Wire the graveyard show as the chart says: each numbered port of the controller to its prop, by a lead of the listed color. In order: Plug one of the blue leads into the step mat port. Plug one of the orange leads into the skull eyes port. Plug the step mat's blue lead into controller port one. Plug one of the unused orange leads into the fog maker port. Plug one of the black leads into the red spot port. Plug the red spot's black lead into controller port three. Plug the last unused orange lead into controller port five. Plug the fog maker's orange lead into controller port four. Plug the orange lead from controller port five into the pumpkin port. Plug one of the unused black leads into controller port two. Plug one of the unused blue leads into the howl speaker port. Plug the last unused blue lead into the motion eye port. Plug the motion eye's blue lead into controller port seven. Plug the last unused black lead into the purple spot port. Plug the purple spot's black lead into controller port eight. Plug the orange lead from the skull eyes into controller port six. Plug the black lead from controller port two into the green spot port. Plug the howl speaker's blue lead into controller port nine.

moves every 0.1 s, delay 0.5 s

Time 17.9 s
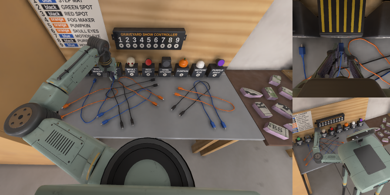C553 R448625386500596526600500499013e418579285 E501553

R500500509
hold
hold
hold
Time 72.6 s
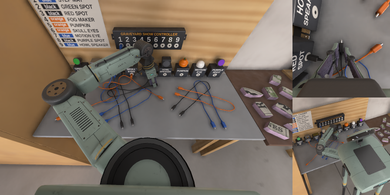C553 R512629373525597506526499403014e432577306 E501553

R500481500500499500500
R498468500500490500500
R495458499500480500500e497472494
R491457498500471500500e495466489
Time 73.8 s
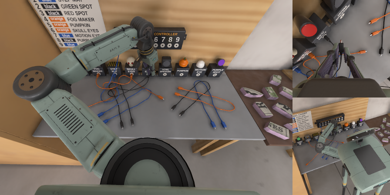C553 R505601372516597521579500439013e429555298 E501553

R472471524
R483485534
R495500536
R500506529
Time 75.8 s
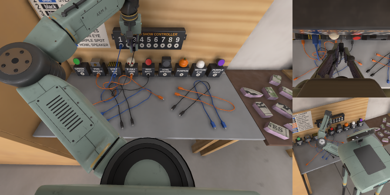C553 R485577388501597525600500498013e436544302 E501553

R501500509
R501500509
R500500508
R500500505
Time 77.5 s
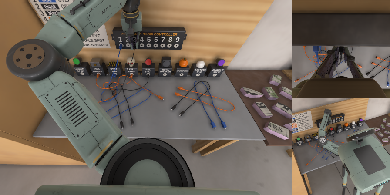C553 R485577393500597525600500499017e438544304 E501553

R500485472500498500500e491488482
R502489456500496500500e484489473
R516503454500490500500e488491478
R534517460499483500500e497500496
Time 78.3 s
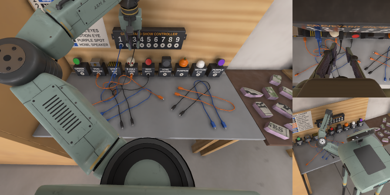C553 R486572379499597525600500504026e433539295 E501553

R553528496500473500500e541506539
R554529496500472500500e546501535
R555528496501472500500e549500531
R553528496501474499500e550505528
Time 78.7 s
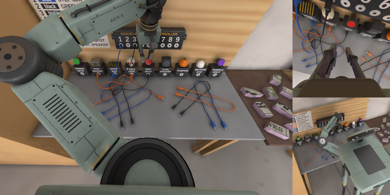C553 R506583369491597523593500536026e441540305 E501553

R552529496501477499500e549509525
R549531496501480500500e547512521
R539531496501485500500e538514516
R527528497500490499500e525514511
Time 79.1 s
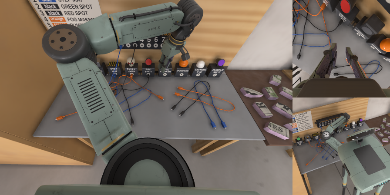C553 R529595367482597517571501571026e461541321 E501553

R514522499500495499500
R505515500
R501508500
R500502500
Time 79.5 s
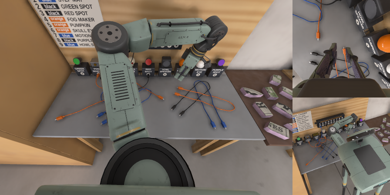C553 R551608365476597511544501590026e481546331 E501553

R500500500500500499500
hold
hold
hold
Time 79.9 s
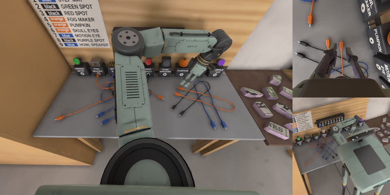C553 R557617365476597509538501593026e485550333 E501553

hold
hold
R499508501501499500500
R498517501501498501500
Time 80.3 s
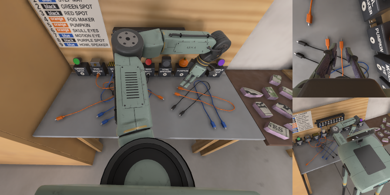C553 R557617365477597509538500593026e485550333 E501553

R498522500
R499522500
R500517500
R501511500e501503501
R500507500e501500500
R500503500
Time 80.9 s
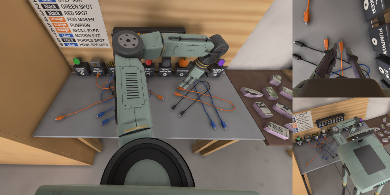C553 R556623365476597509536500593026e485553333 E501553

hold
R500500500500500500474
hold
hold
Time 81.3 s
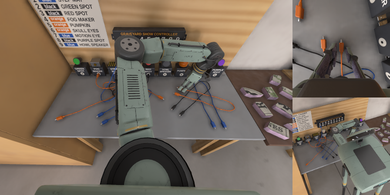C553 R556629365476597510536500593026e485555334 E501553

hold
hold
hold
hold
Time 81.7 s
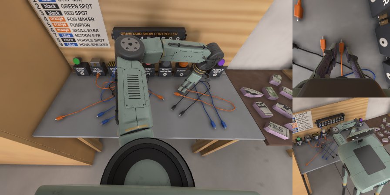C553 R556629365476597510536500593020e485555334 E501553

hold
R500491500
R499480500500501500500
R495464500500506500500
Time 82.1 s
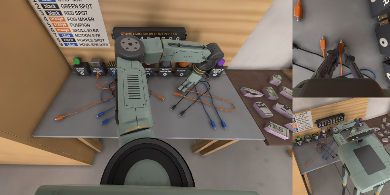C553 R556629365476597509536500593013e485555334 E501553

R489451500500513500500e485474489
R477446501500520500500e472471484
R466450501500526500500e461476480
R456457502500530501500e452484476
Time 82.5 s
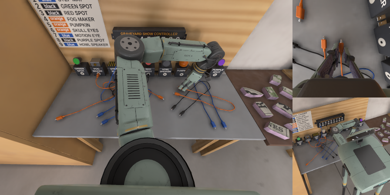C553 R556625365476597510537500593013e485553334 E501553

R451463502500532501500e448491472
R450467502499533501500e448497470
R449467502499533501500e449502468
R448468503500531501500e453507468
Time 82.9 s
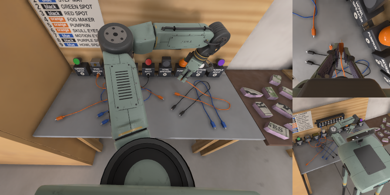C553 R547603365480597517561499579013e473543327 E501553

R448469506500530501500e460510470
R453474517500526501500e472512479
R461481530500521501500e486511491
R477493539500512501500e502507506
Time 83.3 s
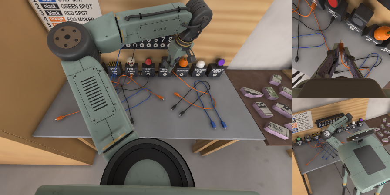C553 R526588366490596525591499540013e450541314 E501553

R493503539e512505515
R501506530e512504514
R502504519e509501509
R502501509
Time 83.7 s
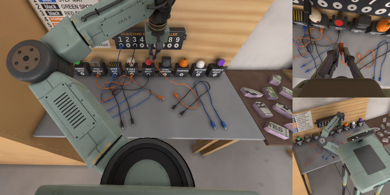C553 R505576373500596527600499502013e437546304 E501553

hold
hold
R500501500
hold
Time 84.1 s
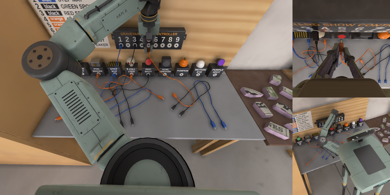C553 R503577386501596527600500499013e441547310 E501553

hold
hold
hold
hold
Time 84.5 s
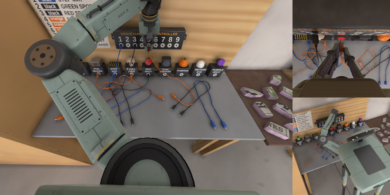C553 R503577387500596528600500499013e442547310 E501553

hold
hold
hold
hold
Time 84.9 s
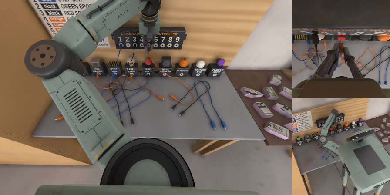C553 R503577387500596527600500499013e442547310 E501553

hold
hold
hold
R500499503
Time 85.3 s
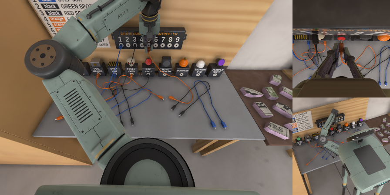C553 R503577387500596527600500499013e442547310 E501553

R500498507499501500500
R501499508
R501500508
R500500508501500500500
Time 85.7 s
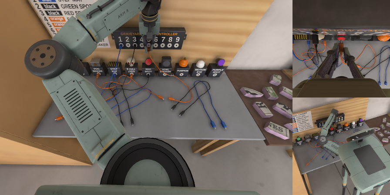C553 R503577387500596527600500499013e442547310 E501553

R500500508
R500500508
R500500509
R500500509
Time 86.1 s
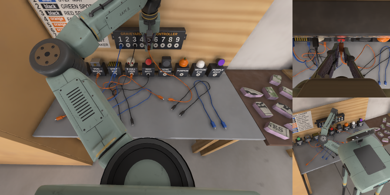C553 R504577390501596526600500498013e444547312 E501553

R500500509
hold
hold
R500500501
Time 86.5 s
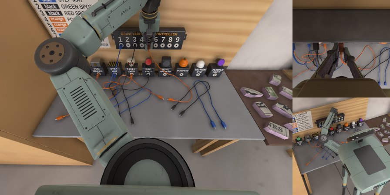C553 R504577392501597525600500498013e446548314 E501553

R500500498
R500500497
hold
hold
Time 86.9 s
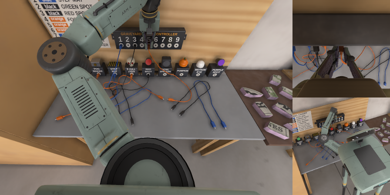C553 R504577393501597525600500498013e446548314 E501553

hold
hold
hold
hold
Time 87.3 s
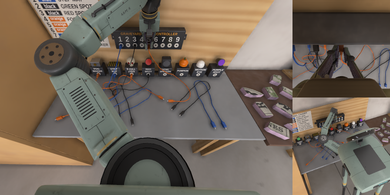C553 R504577392501596528600500498013e445548313 E501553

hold
hold
hold
R500499500500500500500
